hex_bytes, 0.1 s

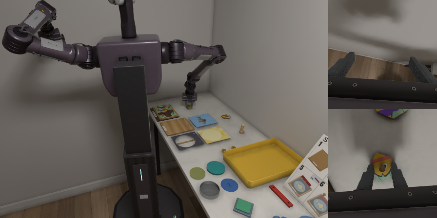R 167 822 1538, 1 95 32, 100 0 -3, 33. L -674 290 1343, -19 83 53, 90 -8 44, 110. Base. Camera 1668, -2 48 88, 100 4 0

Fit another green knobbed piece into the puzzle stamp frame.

800800800800800800FFF800800800800800800000800800800
